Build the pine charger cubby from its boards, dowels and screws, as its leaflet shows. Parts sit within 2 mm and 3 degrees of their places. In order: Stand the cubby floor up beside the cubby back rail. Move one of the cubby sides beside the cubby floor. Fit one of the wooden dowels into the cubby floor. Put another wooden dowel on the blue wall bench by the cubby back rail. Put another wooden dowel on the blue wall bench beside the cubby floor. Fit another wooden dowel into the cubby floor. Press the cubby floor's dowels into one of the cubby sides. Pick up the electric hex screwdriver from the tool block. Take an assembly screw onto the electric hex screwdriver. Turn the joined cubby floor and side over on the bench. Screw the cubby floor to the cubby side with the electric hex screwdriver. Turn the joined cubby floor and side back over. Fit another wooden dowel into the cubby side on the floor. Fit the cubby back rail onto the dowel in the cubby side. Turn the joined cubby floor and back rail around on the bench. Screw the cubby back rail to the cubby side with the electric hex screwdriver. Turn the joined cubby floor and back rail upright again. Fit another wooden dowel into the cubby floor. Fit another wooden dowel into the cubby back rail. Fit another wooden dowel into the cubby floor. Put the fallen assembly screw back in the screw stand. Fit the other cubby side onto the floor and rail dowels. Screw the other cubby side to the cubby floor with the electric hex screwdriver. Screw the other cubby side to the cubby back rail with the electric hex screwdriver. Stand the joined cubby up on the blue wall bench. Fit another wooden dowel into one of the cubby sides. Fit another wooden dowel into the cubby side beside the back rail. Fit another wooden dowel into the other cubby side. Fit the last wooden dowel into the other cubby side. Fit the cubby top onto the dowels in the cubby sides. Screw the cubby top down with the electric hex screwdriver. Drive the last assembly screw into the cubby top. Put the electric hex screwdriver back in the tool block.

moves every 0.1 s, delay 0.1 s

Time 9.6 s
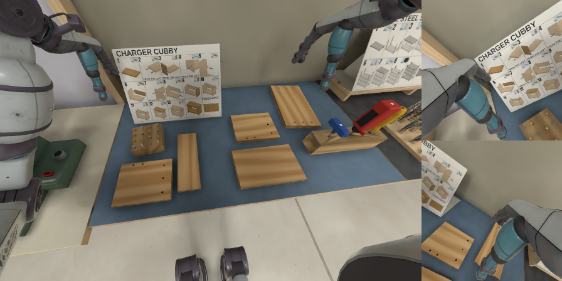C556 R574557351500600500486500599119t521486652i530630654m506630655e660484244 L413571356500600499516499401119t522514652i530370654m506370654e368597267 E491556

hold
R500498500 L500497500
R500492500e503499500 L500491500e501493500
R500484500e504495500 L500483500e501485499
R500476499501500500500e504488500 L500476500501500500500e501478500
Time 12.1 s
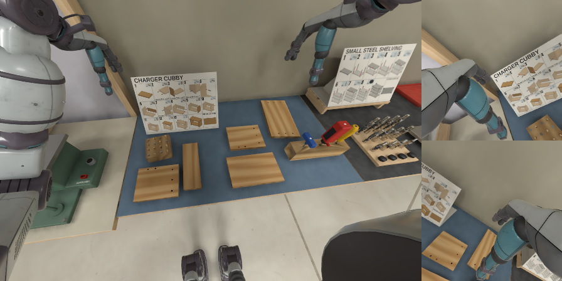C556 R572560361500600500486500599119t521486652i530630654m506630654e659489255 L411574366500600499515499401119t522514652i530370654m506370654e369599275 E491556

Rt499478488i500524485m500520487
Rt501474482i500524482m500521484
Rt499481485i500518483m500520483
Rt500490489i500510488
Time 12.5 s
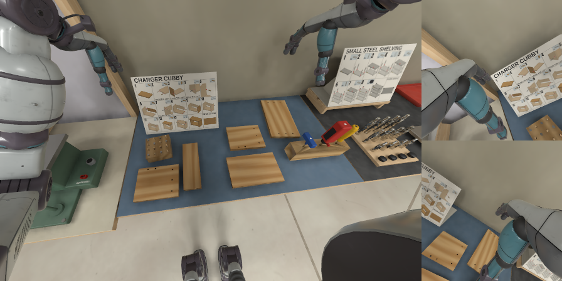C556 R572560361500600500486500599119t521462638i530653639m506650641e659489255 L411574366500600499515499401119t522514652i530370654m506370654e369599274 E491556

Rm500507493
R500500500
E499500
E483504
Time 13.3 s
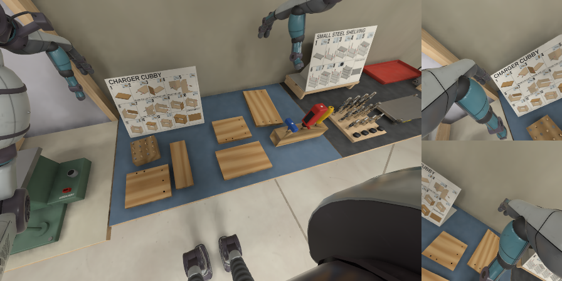C559 R546559374500600500467500594119t521456630i530660630m506660631e651488285 L387573348500600499534499406119t522514652i530370654m506370654e363598250 E480558

E423518
hold
hold
hold
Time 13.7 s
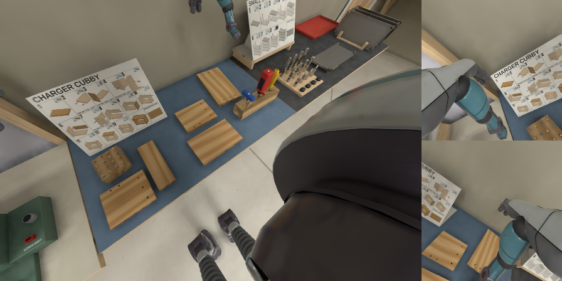C563 R500558382500600500440500580119t521456630i530660630m506660631e627487331 L357572309501600499561499421119t522514652i530370654m506370654e364597208 E462562

hold
hold
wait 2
R506500490500492500500t500504503i500496504m500497504
R511500479500484500500t500505504i500495505m500495505
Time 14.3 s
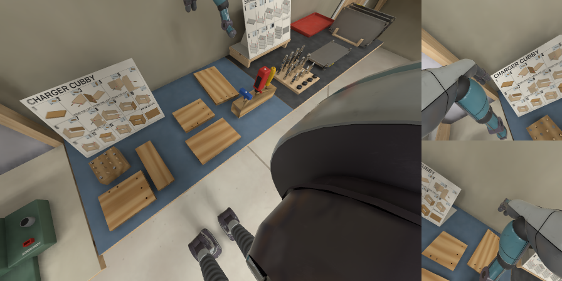C563 R498558383500600500439500579119t521456630i530660630m506660631e626487332 L356572307501600499562499422119t522514652i530370654m506370654e365597207 E461562

R514500473500480501500t500505504i500495505m500495505
R514499474500480501500t500502501i500499501m500499500
R512500476499482500500t500508505i500494503m500497501e519548497
R509500479499484499500t500499499i500499500m501500500e513523493
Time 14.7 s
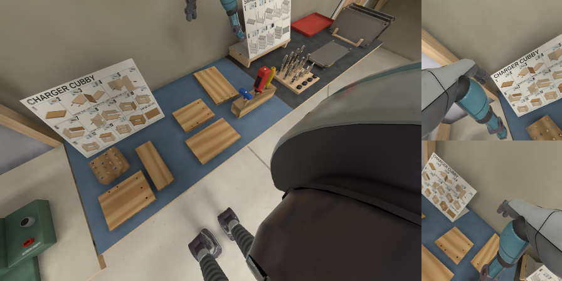C563 R503558373499600501421499562119t521461634i530655635m506655636e637506331 L356572307501600499562499422119t522514652i530370654m506370654e364597207 E461562

R508500479499484499500t500503502i500496502m500498501e511495485
R511499476500483499500t500497499i500503499m500502500e512483479
R514499474499481500500t501500500i500502499m500501500e513487478 L500500499
R515499473499480500500t500498499i500502500m500500501
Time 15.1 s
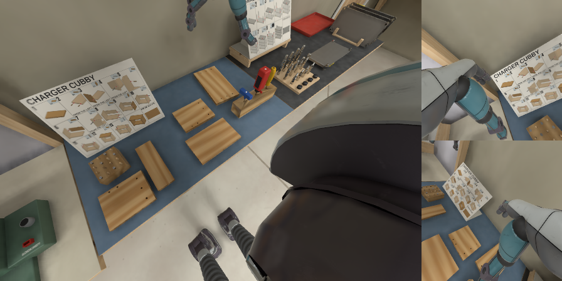C563 R507558364500600500409500542119t521463636i530652636m506655636e642508325 L356572307501600499562499422119t522514652i530370654m506370654e365597207 E461562

R515501474499480500500t500500499
R514501475499480500500i500499501
R513500474499480500500
R513500473499480500500
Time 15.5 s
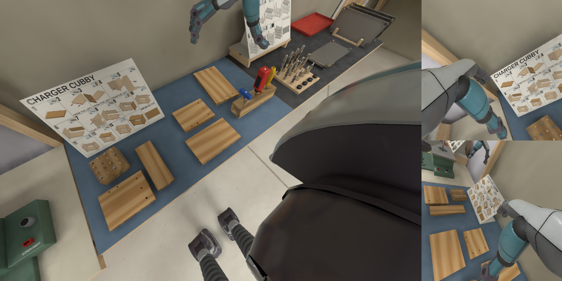C563 R513558354499600500401499515119t521462635i530654636m506655637e647506317 L356572307501600499562499422119t522514652i530370654m506370654e365597207 E461562

R514500473499480500500
R515500474499480499500
R514501475499479499500
R513502476498479499500
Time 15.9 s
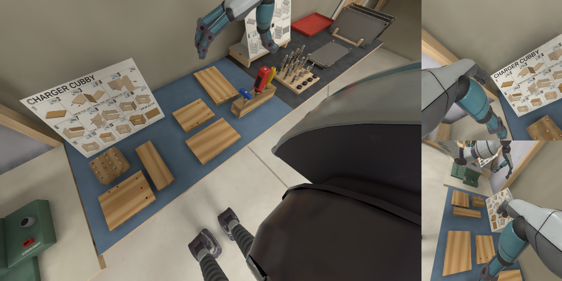C563 R519558343499600500401499487119t521462635i530653636m506655637e650507312 L356572307501600499562499422119t522514652i530370654m506370654e365597207 E461562

R511504477498480499500
R510506479499480499500
R508509481499480500500
R506512484499480500500
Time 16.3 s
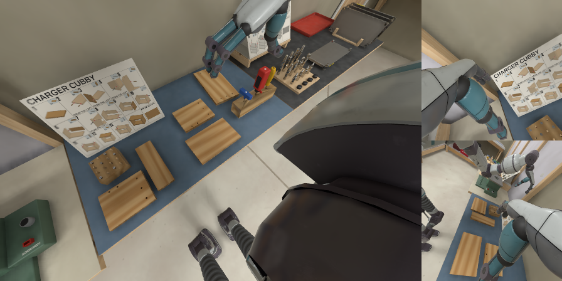C563 R523559333499600499409499459119t521462635i530653636m506655637e651510312 L356572307501600499562499422119t522514652i530370654m506370654e365597207 E461562

R505515486499480499500
R502518489499480499500
R500522492499480499500
R497526495500480500500
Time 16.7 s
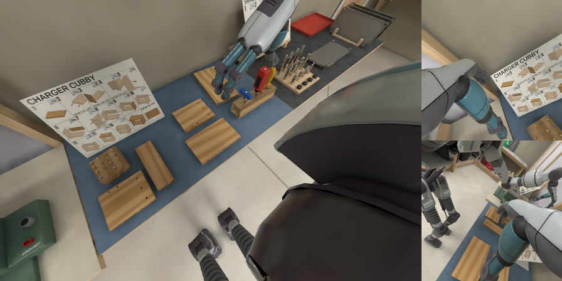C563 R525565327499600499424498435119t521462635i530653636m506655637e649515317 L356572307501600499562499422119t522514652i530370654m506370654e365597207 E461562

R494529498500480500500
R492532501500480500500
R490535503500480499500
R489537505500480499500
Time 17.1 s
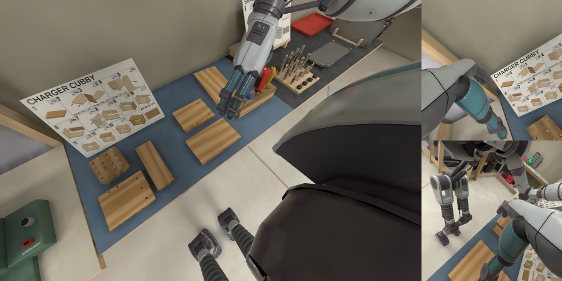C563 R523577326499600498445498416119t521462635i530653636m506655637e642527329 L356572307500600499562499422119t522514652i530370654m506370654e365597207 E461562

R488537505500480500500
R488537505500481500500
R488537504501481500500
R488538504501480500500
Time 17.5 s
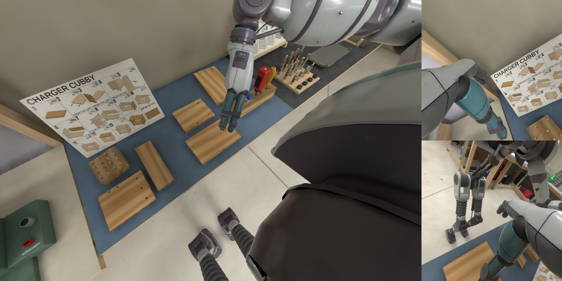C563 R519592327500600497471497404119t521462635i530653636m506655637e631545341 L356572307500600499562499422119t522514652i530370654m506370654e365597207 E461562

R488537505501480500500e467538518
R487537505500480499500e468537516
R487537505501481499500e468535513
R488538505501481500500e468534510
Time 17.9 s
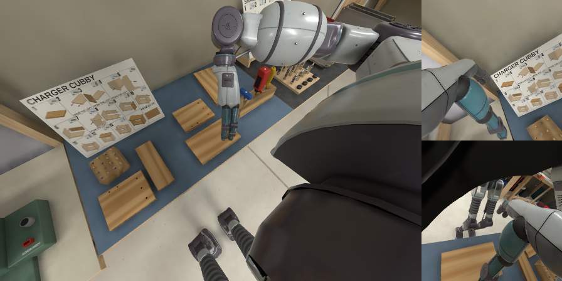C563 R514608329500600497500497400119t521462635i530653636m506655637e618561349 L356572308500600499562499422119t522514652i530370654m506370654e365597207 E461562

R488537505501480500500e470532508
R488537505501480500500e469530507
R488537505501480500500e470525507
R488538505501481500500e471515509
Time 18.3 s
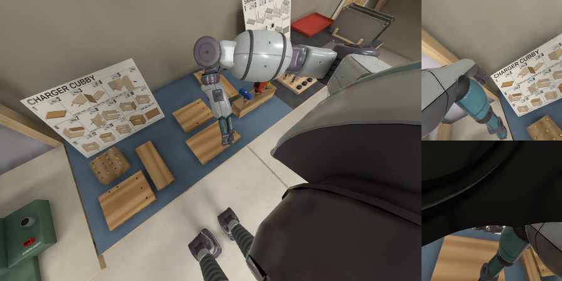C563 R509624332501600497528497404119t521462635i530653636m506655637e605575353 L356572308500600499562499422119t522514652i530370654m506370654e365597207 E461562

R488537505501481500500e472508510
R489538505501482500500e473505510
R491538503501485500500e477504508
R495534502501491500500e485505504
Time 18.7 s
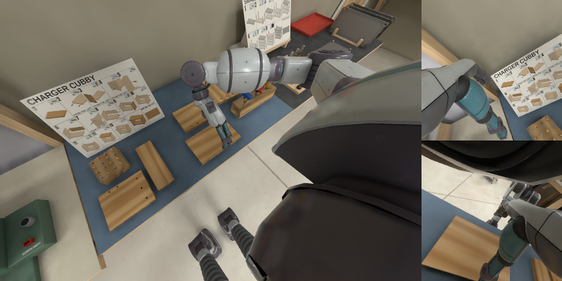C563 R505640334501600497553497415119t521462635i530653636m506655637e594580356 L356572308500600499562499422119t522514652i530370654m506370654e365597207 E461562

R498526501
R500516500
hold
hold
